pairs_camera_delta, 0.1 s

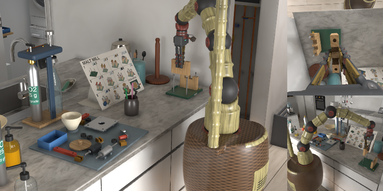R 222 -189 2648, 0 93 36, -57 30 -77, 21. Base. Camera 990, 0 -93 -36

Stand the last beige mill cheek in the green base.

position x=+0 y=+5 z=+2 grip=-8 | base forward=+0 left=+0 turn_left=+0.0
